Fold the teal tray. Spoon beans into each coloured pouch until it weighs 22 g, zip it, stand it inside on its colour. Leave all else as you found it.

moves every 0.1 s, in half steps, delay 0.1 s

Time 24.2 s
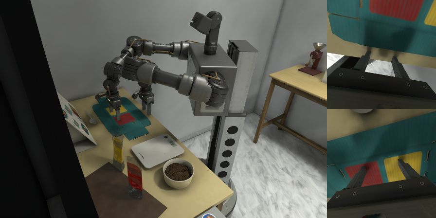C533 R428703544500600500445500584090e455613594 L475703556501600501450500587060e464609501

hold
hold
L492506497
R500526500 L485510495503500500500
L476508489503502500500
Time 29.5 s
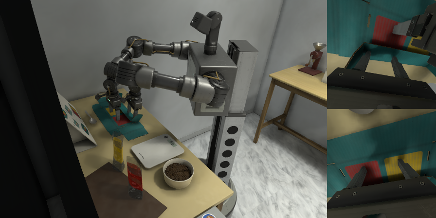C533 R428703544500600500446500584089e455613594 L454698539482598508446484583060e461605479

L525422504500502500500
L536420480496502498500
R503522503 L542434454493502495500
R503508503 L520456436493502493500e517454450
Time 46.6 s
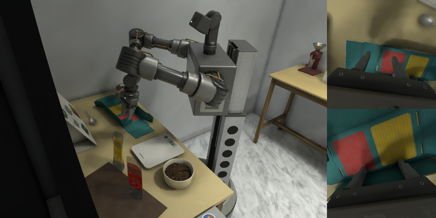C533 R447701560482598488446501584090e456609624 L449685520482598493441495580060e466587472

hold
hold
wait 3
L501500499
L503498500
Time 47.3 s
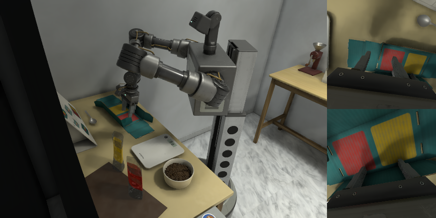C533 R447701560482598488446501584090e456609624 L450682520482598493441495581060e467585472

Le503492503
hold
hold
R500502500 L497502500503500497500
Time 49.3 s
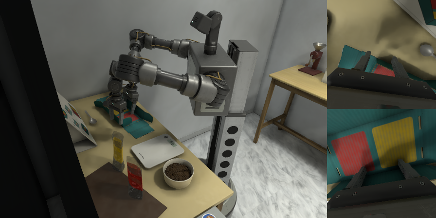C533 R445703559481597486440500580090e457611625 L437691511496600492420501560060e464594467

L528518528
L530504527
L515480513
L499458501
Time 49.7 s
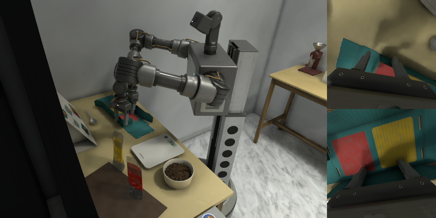C533 R445703559481597486440500580090e457611625 L443694515496600492420501560060e463597469

L487440495
L493438495500504500500
L520458507499514501500e514460498
L551484521498526504500e511470509
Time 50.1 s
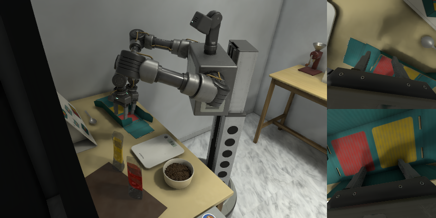C533 R445703559481597486440500580090e457611625 L443682515495600492421501562060e465590468

L581504532497534506500e507480523
L594510538497540506500e505484536
L599510540496542504500
L603510542494544505500
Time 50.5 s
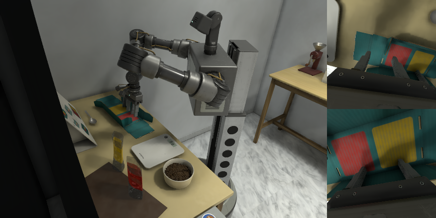C533 R445703559481597486440500580090e457611625 L460682521489599492438499579060e467585471

L603510542494542505500
L597514539494542505500
L578530532494534503500
L553550522496524501500
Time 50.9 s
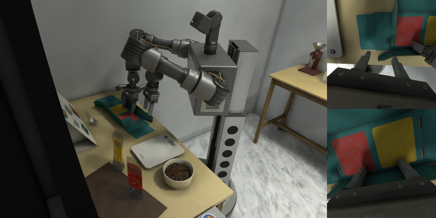C533 R445703559481597486440500580090e457611625 L480684529482598492463500593060e468583487

L526570511497512500500
L507578499e486562535
L497566484e484552509
L490544471
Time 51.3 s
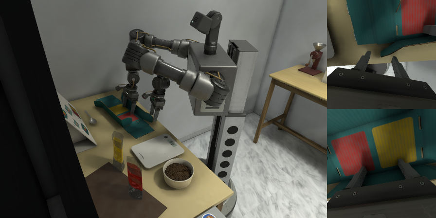C533 R445703559481597486440500580090e456611625 L486698530481598492471502596060e467593499

L486524461501500499500
L482512457503500497500
L476504459505500493500
L471502465508500490500
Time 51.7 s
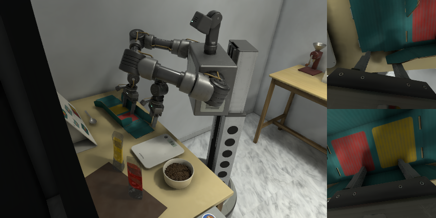C533 R445703559481597486440500580090e456611625 L484702523482598493471501596060e464598493

L466504474508500488500
L466504480508500488500
L464502487509500486500
L462500494510500488500
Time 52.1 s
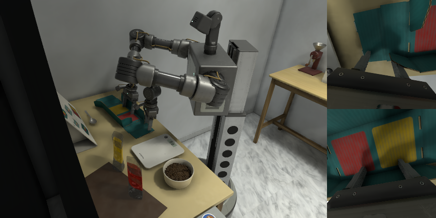C533 R445703559481597486440500580090e457611625 L478702518490599499471498596060e462600476

L460502501512500486500
L461502508509500486500
L461502514511500485500
L459502521511500485500
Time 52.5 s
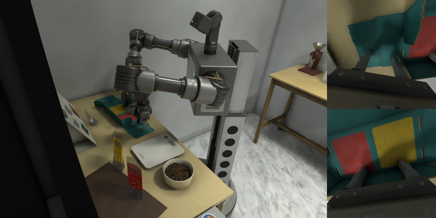C533 R445703559481597486440500580090e457611625 L471702518499600505471494596060e462602463

L462502532514500482500
L467502544515500481500e497516497
L480502553514500482500
L492502553510500488500
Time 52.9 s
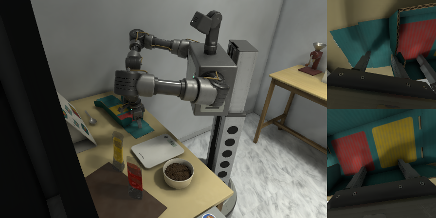C533 R445703559481597486440500580090e457611625 L465702524511598514470490595062e462606460

L502502555
L507502553506500497500
L507502537
hold
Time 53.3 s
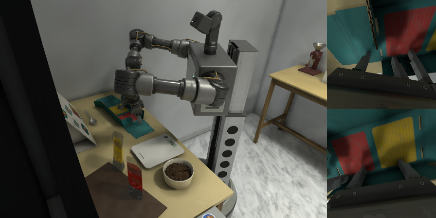C533 R445703560482597486439500580090e457611625 L466701533514597518469487594057e461608465

hold
hold
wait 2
L504500507
L500484500
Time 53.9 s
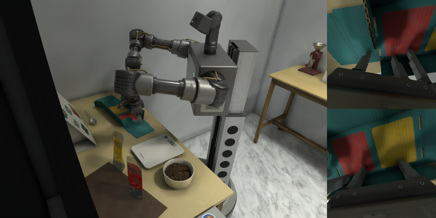C533 R445703560482597486439500580090e457611625 L465701534514597518468487594058e461608466

L498460491
L495432480
L490422468
L495434480e518444475
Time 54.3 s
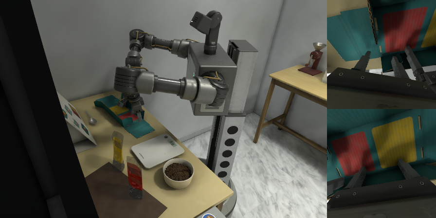C533 R445703560481597486439500579090e457611625 L465694533514597518469487594060e462603463

L511458503
L535482533
L553498555
L558508561
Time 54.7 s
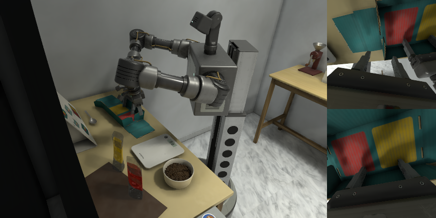C533 R445703560481597486439500579090e457611625 L468684532514597519469486594060e465595461

L551516556
L532538536
L511558515
L486558494
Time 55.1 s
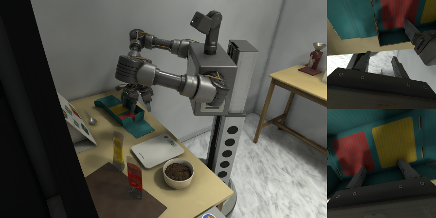C533 R445703560481597486439500579090e457611625 L479687543514597518470487594060e463598472

L470540482
L460520474
L463506474
L475482485
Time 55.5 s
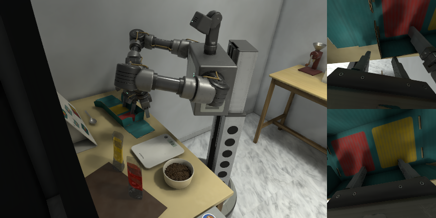C533 R445703560482597486439500579090e457611625 L475696540515597518469487594060e461604470

L492460497e509462495
L504442504499502499500e513448502
L508438503500506500500
L501458477498522504500
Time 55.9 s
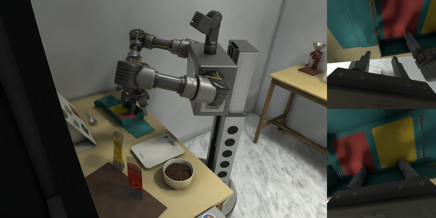C533 R445703560482597486439500579090e457611625 L473689539515597518470487594060e463599468

L490482447498544510500
L483504416495566513500
L479512400495580515500
L484518390492586515500e518476454
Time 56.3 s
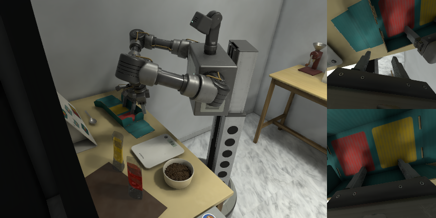C533 R445703560481597486439500579090e457611625 L473683530513598513497487599060e465592463

L492524391491588514500e516480455
L513536402490582509500e509496462
L534546412491574505500e503512470
L543556426491562502500
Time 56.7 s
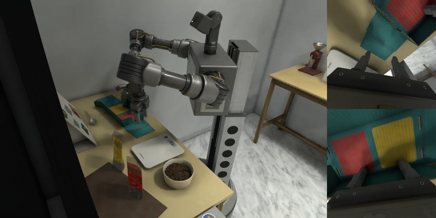C533 R445703560481597486439500579090e457611625 L473687509508600502553494585060e468589454

L538558441493550504500
L523558466496532501500
L508552485
L497534497499502499500
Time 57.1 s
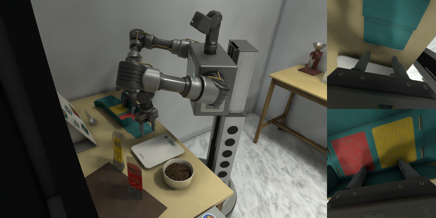C533 R445703560481597486439500579090e457611625 L481698497505600495579500561060e467595451

hold
hold
hold
L497502500500500500500
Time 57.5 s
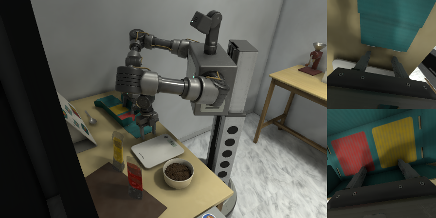C533 R445703560481597486439500579090e457611625 L481702497505600494580500560060e466599451

L496504501
L494510508500494500500
L491514517500488500500
L486512521500490500500
L482506519
